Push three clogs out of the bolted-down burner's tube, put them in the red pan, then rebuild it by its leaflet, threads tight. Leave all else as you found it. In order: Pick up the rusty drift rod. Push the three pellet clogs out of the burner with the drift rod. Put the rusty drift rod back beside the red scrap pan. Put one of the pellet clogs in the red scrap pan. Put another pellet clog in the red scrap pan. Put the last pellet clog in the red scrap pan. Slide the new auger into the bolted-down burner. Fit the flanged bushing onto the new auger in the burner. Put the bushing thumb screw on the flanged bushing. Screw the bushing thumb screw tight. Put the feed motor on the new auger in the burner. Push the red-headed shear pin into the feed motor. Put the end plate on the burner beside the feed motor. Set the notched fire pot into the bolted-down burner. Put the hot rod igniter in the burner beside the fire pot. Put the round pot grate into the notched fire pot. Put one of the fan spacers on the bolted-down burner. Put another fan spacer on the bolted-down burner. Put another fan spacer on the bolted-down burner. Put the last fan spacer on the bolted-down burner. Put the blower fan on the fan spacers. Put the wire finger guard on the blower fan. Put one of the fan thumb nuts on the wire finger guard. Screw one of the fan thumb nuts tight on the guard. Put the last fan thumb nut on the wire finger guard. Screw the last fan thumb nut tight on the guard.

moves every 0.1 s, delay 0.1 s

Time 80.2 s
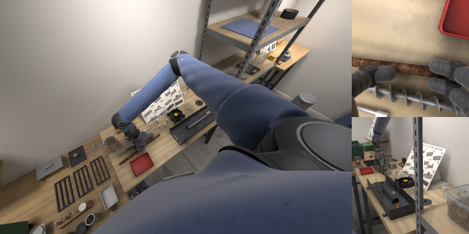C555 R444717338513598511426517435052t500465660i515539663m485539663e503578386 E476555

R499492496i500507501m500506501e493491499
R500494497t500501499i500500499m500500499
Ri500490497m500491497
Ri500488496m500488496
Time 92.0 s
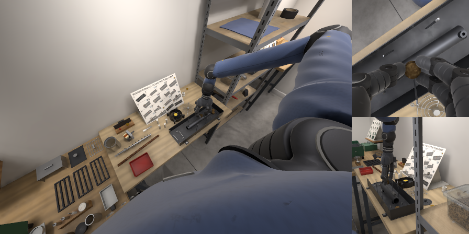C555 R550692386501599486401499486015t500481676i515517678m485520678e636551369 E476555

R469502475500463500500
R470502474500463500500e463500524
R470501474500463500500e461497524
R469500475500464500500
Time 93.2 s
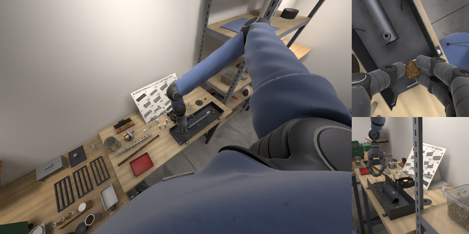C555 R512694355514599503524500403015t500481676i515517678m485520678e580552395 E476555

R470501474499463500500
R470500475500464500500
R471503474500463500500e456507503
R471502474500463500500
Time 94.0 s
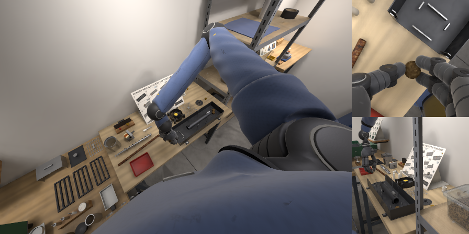C555 R486697335503599514598500479015t500481676i515517678m485520678e540559397 E476555

R470501475500463500500
R470502475499463501500
R471502475499463501500e478506494
R471502475500463501500
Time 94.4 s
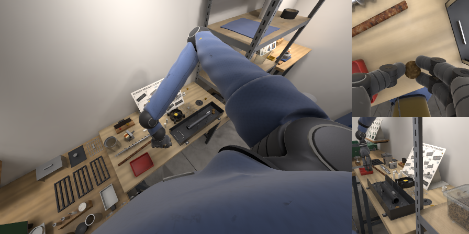C555 R474699325496599513594500534015t500481676i515517678m485520678e526562395 E476555

R470501475500463501500
R470501476500463500500
R470501476500463500500e480503495
R470502475499463501500e482503493
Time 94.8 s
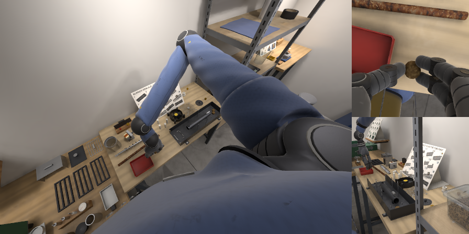C555 R461700315490599509562499578015t500481676i515517678m485520678e513564392 E476555

R471502475499463501500
R472502477499464500500
R474501478500467500500
R479501483500474501500
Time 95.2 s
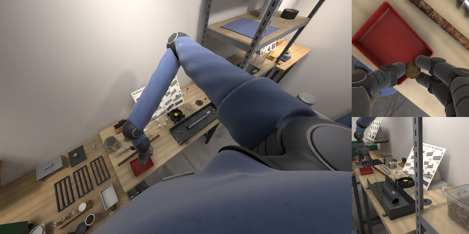C555 R449701305487599502514499599015t500481676i515517678m485520678e503564388 E476555

R485500488499482501500
R493499493499491500500
R498499497500497500500
hold
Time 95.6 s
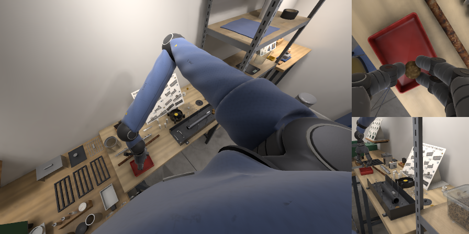C555 R445701302486599500497500600015t500481676i515517678m485520678e501565387 E476555

hold
R499507497
R498515496
R499519497
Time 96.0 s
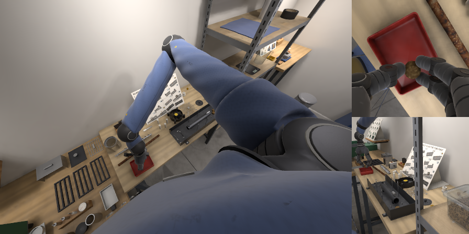C555 R445705302486599499497500600015t500481676i515517678m485520678e500568387 E476555

R499519498t500510496m500488495e504515500
R500518498e503513499
R500514499
R500508499
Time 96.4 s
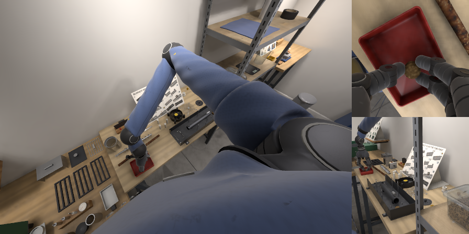C555 R445713301486599500497500600015t500481676i515517678m485519678e500574386 E476555

Rt500508497i500495498m500492497
Rt500503499i500498499m500497499
Rt500499500i500501500m500501500
Rt500498500i500502500m500502500
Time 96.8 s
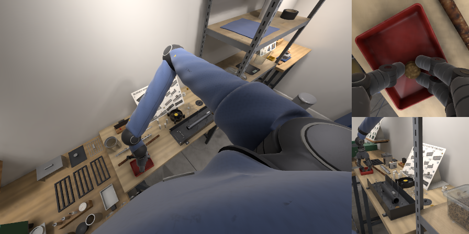C555 R445714301486599500497500600017t500480677i515518678m485520678e501575386 E476555

Rt500497500i500504500m500503500
Rt500496500i500505500m500504500
Rt500492500i500508500m500508500
Rt500494500m500505500
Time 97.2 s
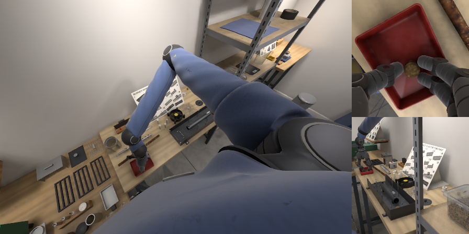C555 R445714301486599500497500600026t500475677i515523678m485525678e501575386 E476555

hold
hold
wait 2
R500487498
R501475500t500499500i500501500
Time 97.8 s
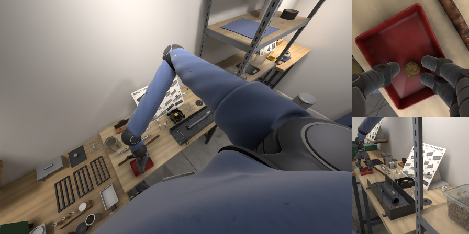C555 R445714301486599500497500600034t500471677i515527678m485528678e501574386 E476555

R509469507500503500500
R519471516500506499500
R531481526500510499500
R539492534500513498500e553485518
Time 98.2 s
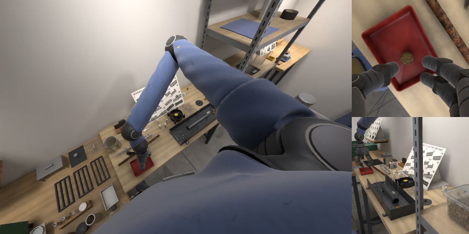C555 R451701307486599501503500600035t500470677i515528678m485528678e511563391 E476555

R543497538500514498500e559488515
R542496538501514498500e561487515
R542497537501514498500e563488512
R542497537500514498500e566488507
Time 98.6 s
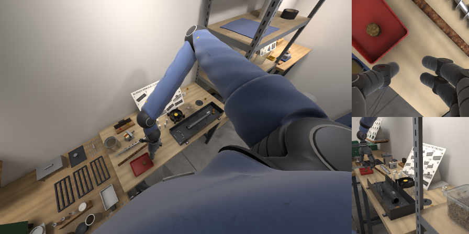C555 R469700323489599503524499597035t500470677i515528678m485528678e536558396 E476555

R542497537500513498500e566486504
R542497538501513498500
R542496538501514498500
R542497538501514498500
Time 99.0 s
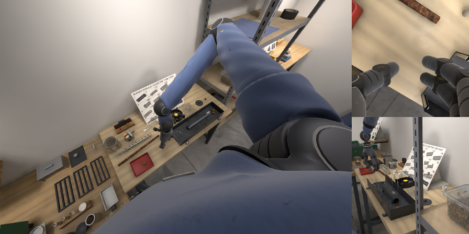C555 R487699340492600505543499590035t500470677i515528678m485528678e563553397 E476555

R542496537501514498500e562488493
R543497536501514498500e559487489
R543496536501515498500e559489486
R543496536500516498500e558491484
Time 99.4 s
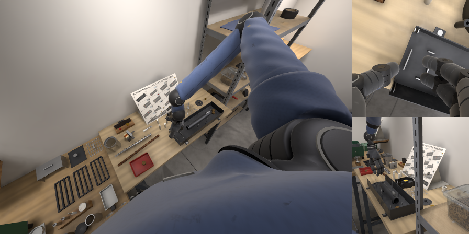C555 R506698356495600507561497579035t500470677i515528678m485528678e589547392 E476555

R544496536500516498500e555492482
R545496535500516498500e552490480
R545496534500516498500
R545496533500517498500
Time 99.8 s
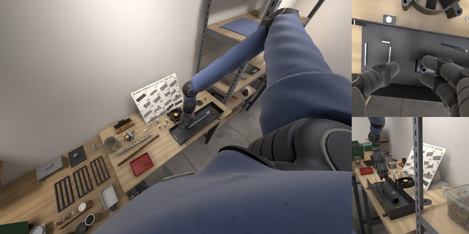C555 R525697372499600507578496562035t500470677i515528678m485528678e611543384 E476555

R545496532500517497500
R545496532500517497500
R544496531500518498500e547519472
R545495531499518498500
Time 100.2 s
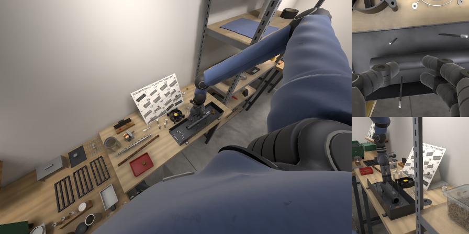C555 R545696386504600506591494541035t500470677i515528678m485528678e630546373 E476555

R549495531499519497500
R548495531500519497500
R548496530500519497500
R547495531499519498500
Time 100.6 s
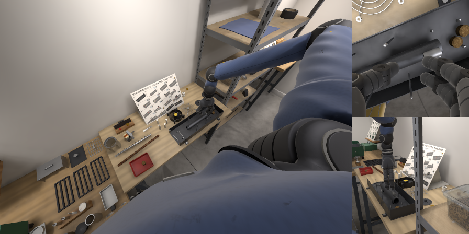C555 R566695400507600502599492514035t500470677i515528678m485528678e643548363 E476555

R545496530499519498500
R541500527500517498500
R527509516500511498500
R511516506
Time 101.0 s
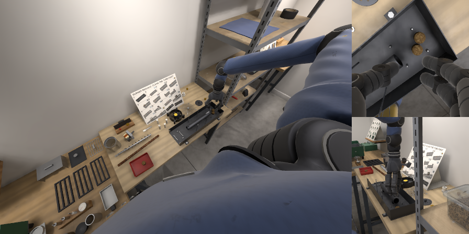C555 R584695412509600498599491488035t500470677i515528678m485528678e648549359 E476555

R501513500
hold
hold
hold
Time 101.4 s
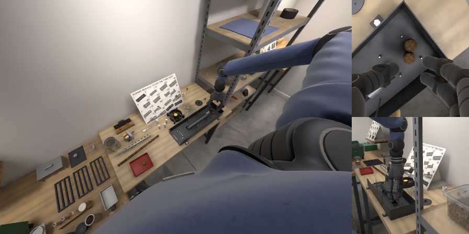C555 R586699413510599498599490486035t500470677i515528678m485528678e647551360 E476555

R500509498501500500500e498510501
R500519499e497518502
R500525499501500499500e497523502
R500525499e495522503
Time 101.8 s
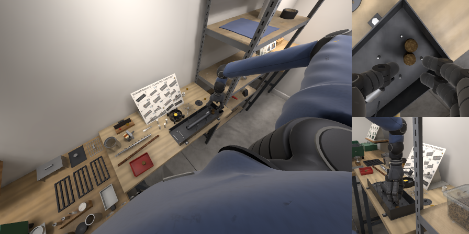C555 R586704413510599498598490486035t500470677i515528678m485528678e646554360 E476555

R500522498e495517503
R500516499
R499509498
hold
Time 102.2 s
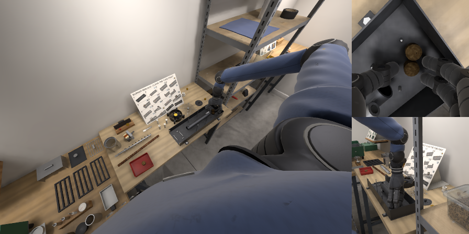C555 R586715413511599499598489486035t500470677i515528678m485528678e644561361 E476555

hold
hold
Rt500504500i500496500m500496500
Rt500505500
Ri500496500m500495500
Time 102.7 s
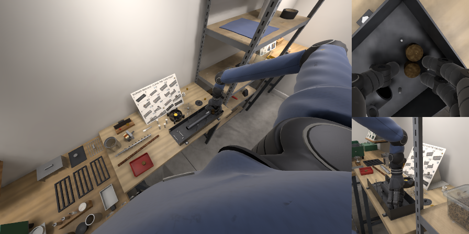C555 R586715413511599499598489486032t500472677i515527678m485526678e644561361 E476555

Rt500505500i500496500m500495500
Rt500505500i500496500m500495500
Ri500496500m500495500
Rt500505500i500496500m500495500
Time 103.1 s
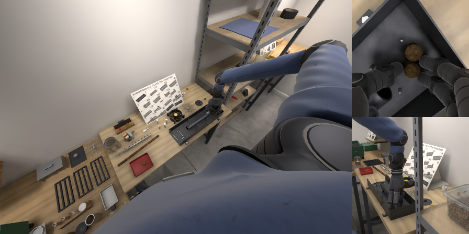C555 R586715413511599499598489486022t500478676i515523678m485521678e644561361 E476555

Rt500499500i500496500m500501500
Rt500499500i500496500m500501500
Rt500503499i500499500m500497499
Rt500509497i500497498m500493498
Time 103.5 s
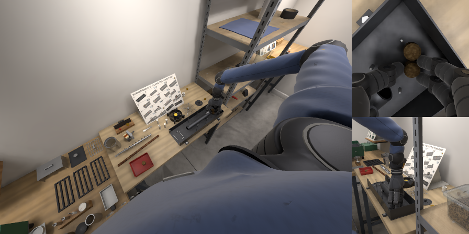C555 R586715413511599499598489486019t500478677i515519678m485521678e644561361 E476555

hold
Rt500509497i500496498m500493498
Ri500495499m500492498
hold
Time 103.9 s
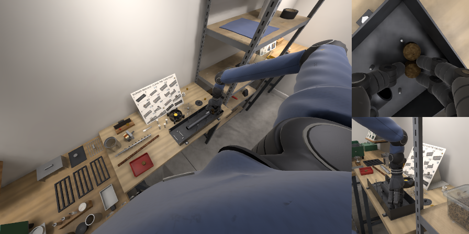C555 R586715413511599499598489486016t500481676i515519677m485520678e644561361 E476555

hold
R499486499m500492497
R499471499
R499456498t500509497i500495498m500491497
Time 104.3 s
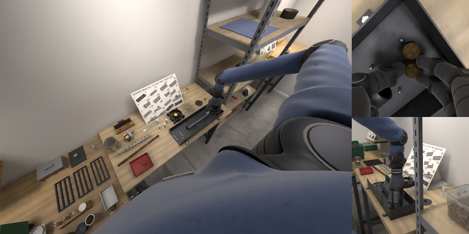C555 R586711413511599500598489486016t500481676i515518678m485520678e646559360 E476555

R499448497t500510496i500494498m500491497
R493443494500502500500t500511496m500490497
R485448488499505500500i500494498e505485496
R471467478499510499500e495489506
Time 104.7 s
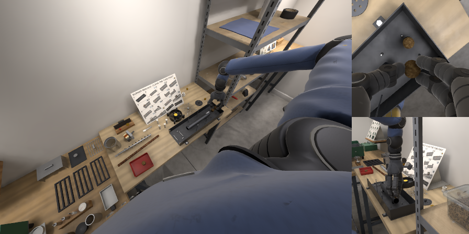C555 R584690412510600500598490484015t500481676i515518678m485520678e652553354 E476555

R458487469499514499500
R451500464499515499500
R451504464499516500500
R452505463499516500500e475505522
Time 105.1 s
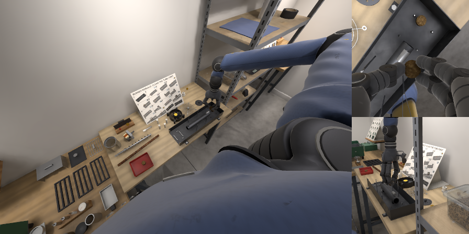C555 R567684399511599498593489465015t500481676i515518678m485520678e644553362 E476555

R452505462499516500500e473504523
R451505463499516500500e469507524
R451506462499516500500e469510523
R452505463500516501500e468510521
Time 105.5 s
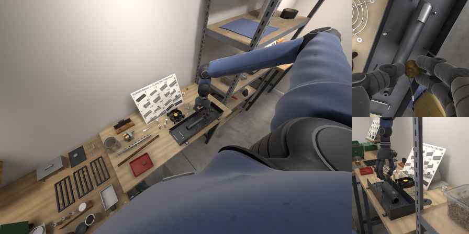C555 R546688384510599495582489444015t500481676i515518678m485520678e630556373 E476555

R452505464500516501500
R452505464499516501500
R452506463499516500500
R452505463500516500500e456514520
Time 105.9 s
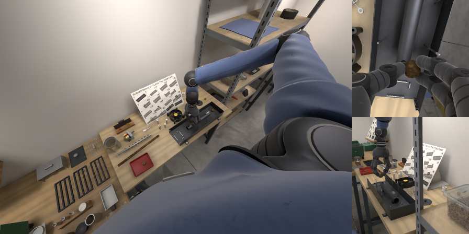C555 R526691368508599493566489426015t500481676i515518678m485520678e613562383 E476555

R452504463500515501500e456514517
R452505463500516501500e456517515
R452505464500516501500e454519513
R452506463499516500500e450519512
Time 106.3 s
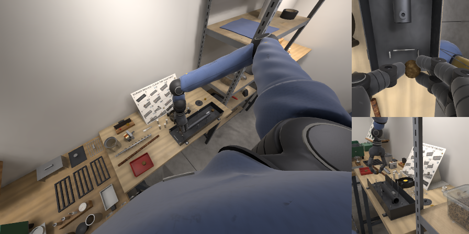C555 R505693353506599492547490412015t500481676i515518678m485520678e591568391 E476555

R452505463500516500500e450519510
R452505463500516501500e450518507
R453505463500515501500
R453505463500516501500
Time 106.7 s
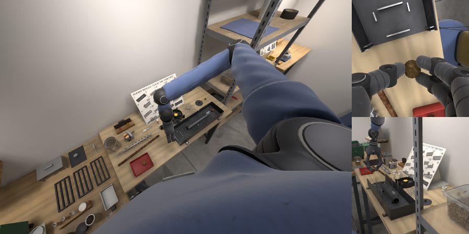C555 R485696338503599490525490404015t500481676i515518678m485520678e567576394 E476555

R452506463500516500500
R452506464500516500500e445520496
R452505463500516501500e447517494
R452505463500516501500
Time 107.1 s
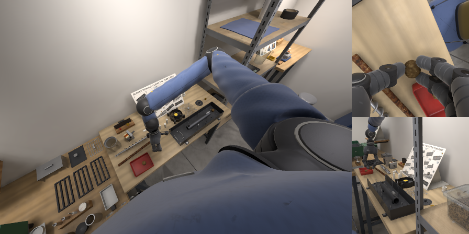C555 R464699323501599490501490401015t500481676i515518678m485520678e542585393 E476555

R453505464500515501500e447516488
R454505464500515501500m500489496e441500489
R457504468500514501500e445496488
R466503474500511500500e460501489
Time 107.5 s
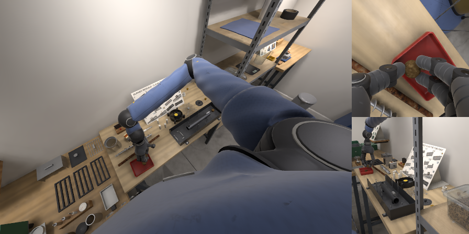C555 R444702308498599490478490403015t500481676i515518678m485520678e516587388 E476555

R477502481500508500500e473499492
R489501490e487494498
R497499496500501501500e498497500
hold
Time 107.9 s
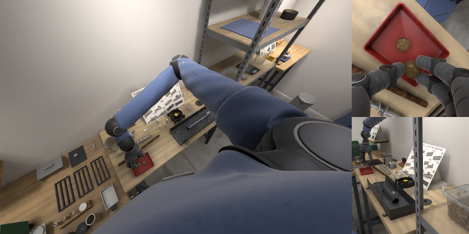C555 R436703302497599490469490405015t500481676i515518677m485519678e508586386 E476555

R500499500
R499501499
R499507499
R500513500
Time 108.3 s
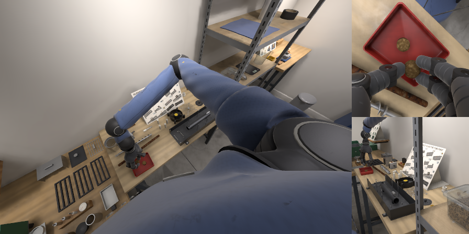C555 R436703302497599490469489405015t500481676i515518677m485519678e508587385 E476555

R501518500
R501519499500500501500
R500517499
R499513499
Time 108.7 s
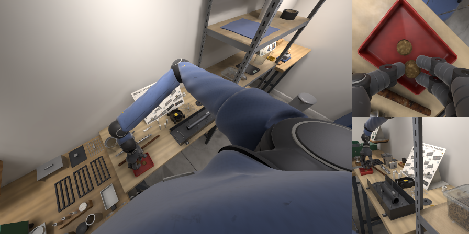C555 R437711302496599490469489405015t500481676i515518677m485519678e510593384 E476555

R499507498
Rt500508497i500495498m500492497
R500499499t500503499i500498499m500497499
Rt500499500i500501500m500501500
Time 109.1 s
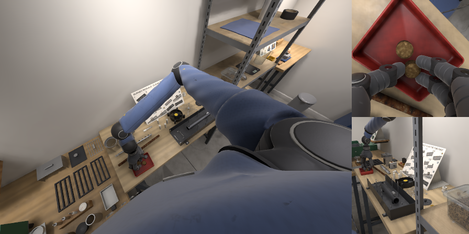C555 R436714302496599490469489405016t500481676i515518677m485520678e510595384 E476555

Rt500498500i500502500m500502500
Rt500497500i500504500m500503500
Rt500496500i500505500m500504500
Rt500492500i500508500m500507500
